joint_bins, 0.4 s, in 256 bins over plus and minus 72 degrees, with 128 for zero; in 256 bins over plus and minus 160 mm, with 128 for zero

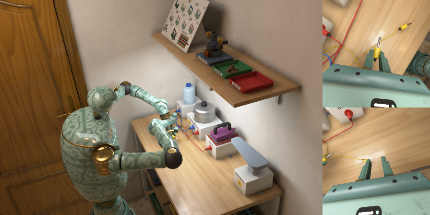R joints 98 23 -92 120 -153 113 60, 442 -50 1029, 44 -2 -90, 0 -100 2, 30. L joints 96 54 -103 107 -103 60 -32, 492 188 959, 17 -40 -90, -91 -41 1, 16. Torso joints 344. Base. Camera 123 -1395 2166, 17 84 -52, 96 -25 -9

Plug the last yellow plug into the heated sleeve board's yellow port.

137 107 112 104 143 128 171 69 129 136 127 127 109 128 171 1 129 128 128 128
